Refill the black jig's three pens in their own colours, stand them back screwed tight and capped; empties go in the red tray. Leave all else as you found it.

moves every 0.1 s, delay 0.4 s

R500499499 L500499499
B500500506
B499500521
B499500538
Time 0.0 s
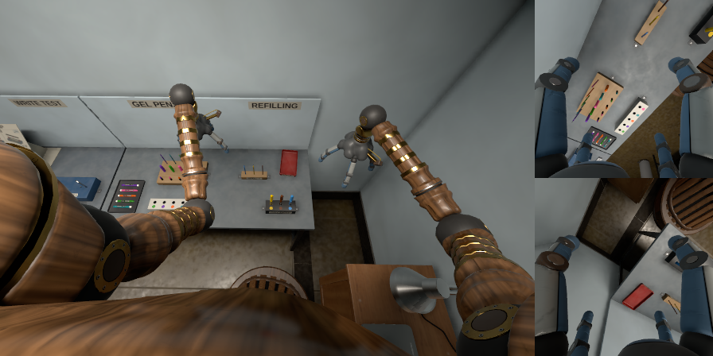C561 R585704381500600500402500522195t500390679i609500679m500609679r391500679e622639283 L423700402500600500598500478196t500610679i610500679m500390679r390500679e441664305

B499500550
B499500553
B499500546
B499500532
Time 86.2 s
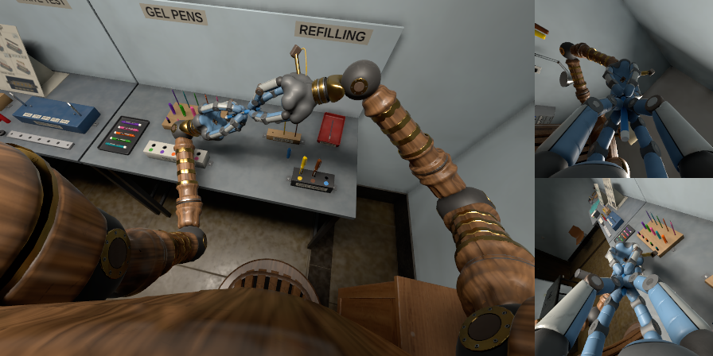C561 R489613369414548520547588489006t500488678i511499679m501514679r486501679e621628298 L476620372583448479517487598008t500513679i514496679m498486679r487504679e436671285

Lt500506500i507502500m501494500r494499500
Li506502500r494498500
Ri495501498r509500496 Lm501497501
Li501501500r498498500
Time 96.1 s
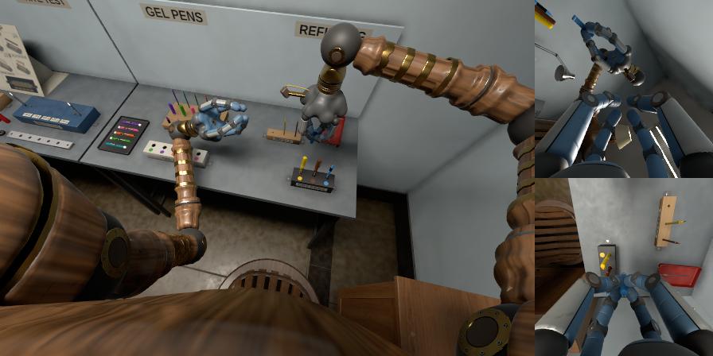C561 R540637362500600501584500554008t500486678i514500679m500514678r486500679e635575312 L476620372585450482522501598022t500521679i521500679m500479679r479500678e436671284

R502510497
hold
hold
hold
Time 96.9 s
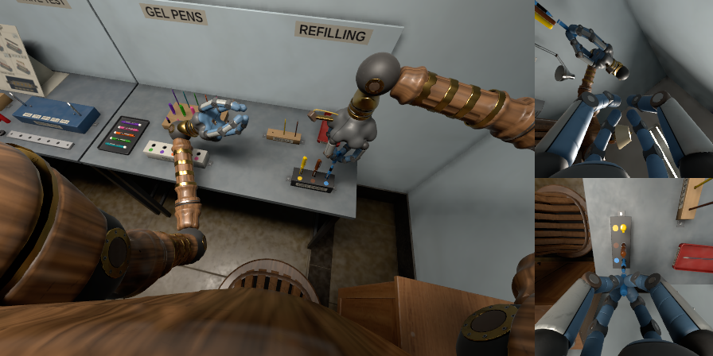C561 R554642350500600500584500554008t500486678i514500679m500514678r486500679e645578301 L476620372585450482522501598022t500521679i521500679m500479679r479500678e436671284

R499523498
R499524499i468501476r535499474e498511499
R500522499
R500517499
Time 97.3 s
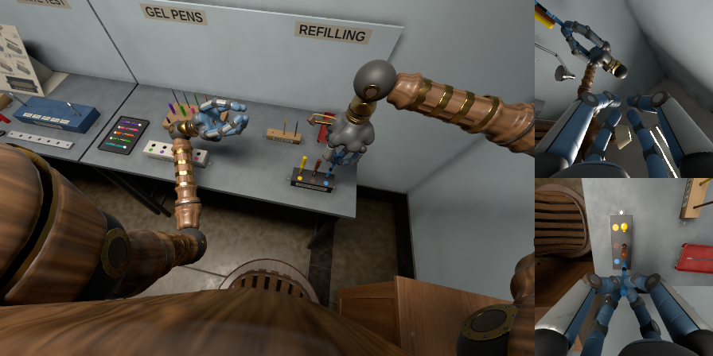C561 R554648350500600500584500553006t500488677i513500678m500513678r487500679e644583300 L476620372585450482522501598022t500521679i521500679m500479679r479500678e436671284

R500513499
R500516499
R500516499
hold
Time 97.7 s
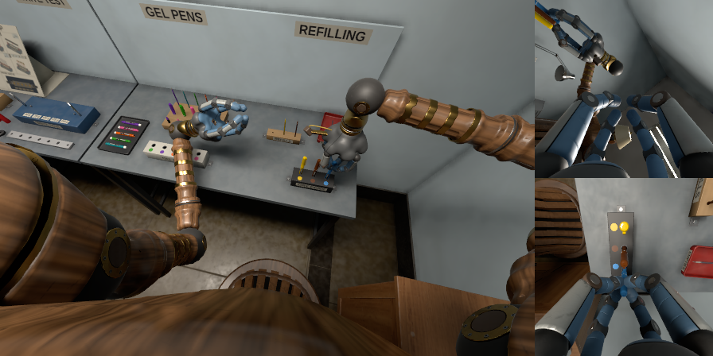C561 R554658350501600500584499554006t500488677i512500677m500513678r487500678e644587300 L476620372585450482522501598022t500521679i521500679m500479679r479500678e436671284

R501511499
R501508498
R500505498
R500502498t500516490i475500483m501475483r527500482
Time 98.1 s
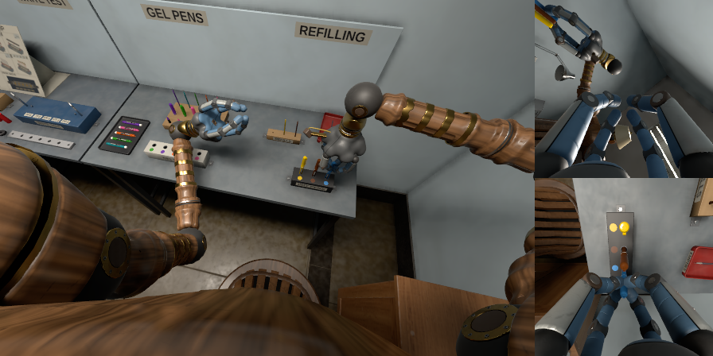C561 R554659351501600500584499554006t500488677i512500677m499513677r487500678e644588301 L476621373585450482522501598022t500521679i521500679m500479679r479500678e436671285

R500502498t500506497i491500495m500491495r510500495
Rt500499500i500501500m500501500r499500500
Ri501500500
Rt500499499i501500499m500501499r499500499
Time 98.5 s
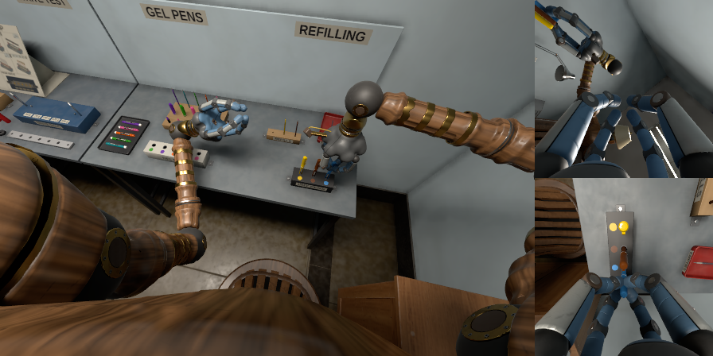C561 R554658351501600500584499554006t500488677i512499677m499513677r487500678e644588300 L476620373585450482522501598022t500521679i521500679m500479679r479500678e436671285

Rt500498499i502500499m500501499r499500499
Rt500497500i503500500m500502500r498500500
Rt500497500m500502500r498500500
R499498499t500499500r498500500
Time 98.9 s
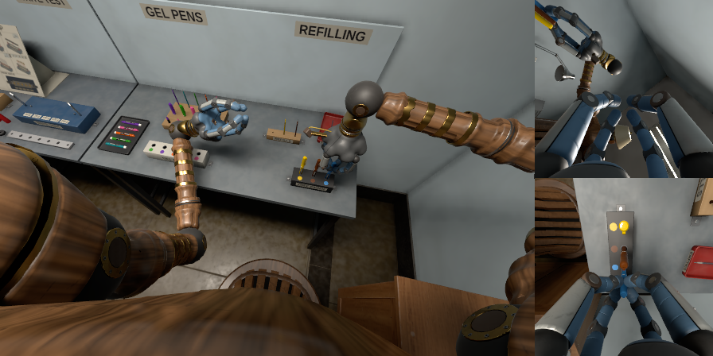C561 R554659350501600500584499554010t500486678i514499678m499516678r484500679e644588300 L476620372585450482522501598022t500521679i521500679m500479679r479500678e436671284

R499492499t500499501i502500501m500502501r497500500
R499484499t500498501i502500501e501489503
R499470499t500498501i502500501m500502501e501482505
R495461500e498479509
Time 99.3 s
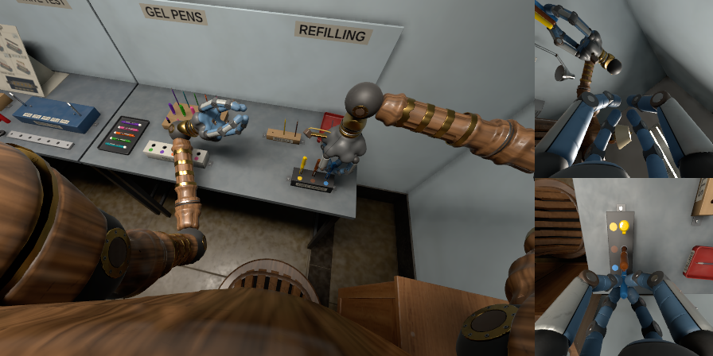C561 R554659350501600500584499554015t500482677i517499678m499517677r483500678e644588299 L476620372585450482522501598022t500521679i521500679m500479679r479500678e436671284

R479472504i501501500e488488519
R465489507500500501500e477497527
R471503505i501500500
R485509502
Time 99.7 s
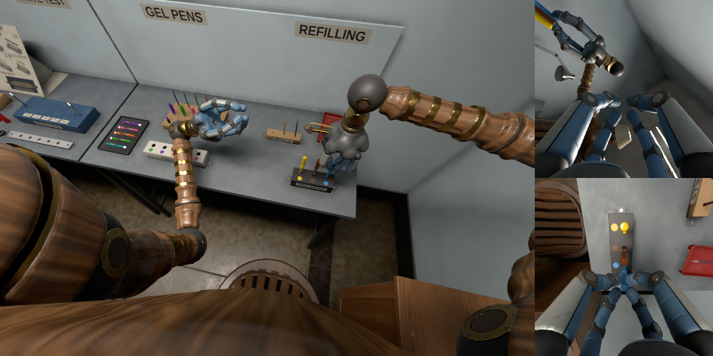C561 R553649350501600500584499554019t500481678i519499678m499519678r480500678e644581301 L476620372585450482522501598022t500521679i521500679m500479679r479500678e436671284

R495507500 L500499498
hold
hold
hold
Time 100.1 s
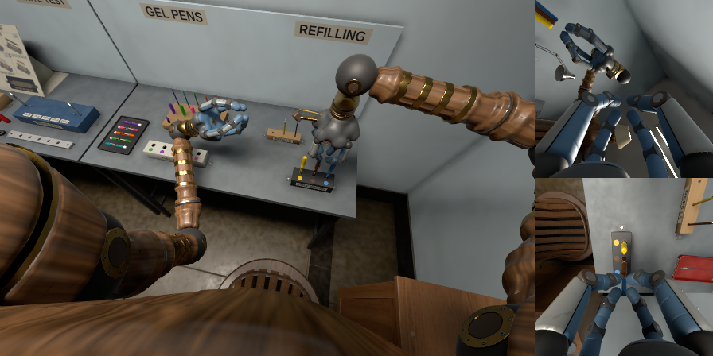C561 R543646352500600500584500553020t500480678i520500678m499520679r480500679e637581310 L476620372585450482522501598022t500521679i521500679m500479679r479500678e436671284

R500504499
R500510499
R500516499
R500520499
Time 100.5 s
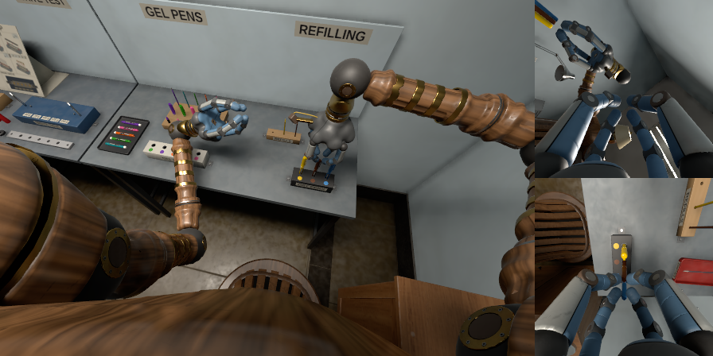C561 R542647353500600500584500554020t500480678i520500679m499520679r480500679e636582310 L476620372585450482522501598022t500521679i521500679m500479679r479500678e436671284

R500518499
R500512499t500502500i498500500m501498500r502500500
R500505499t500504500i496500500m501496500r504500500
Ri496500500m500495500r504500500
